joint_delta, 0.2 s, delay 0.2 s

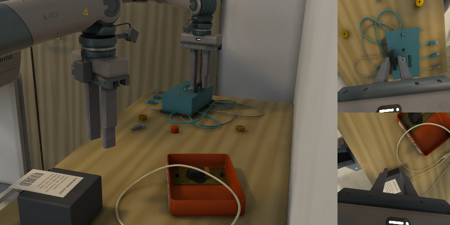R joints 92 40 -82 111 95 -98 8, 561 -186 142, -1 0 -100, 89 -46 -1, 42. L joints 107 63 -110 101 96 -83 -60, 581 437 94, 0 0 -100, -99 11 0, 27. Torso joints 682. Base. Camera 944 -843 466, -32 88 -34, 94 35 2

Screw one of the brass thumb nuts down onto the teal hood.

R501500501500501499500500 L553501505576529464645515 T499 B500500500
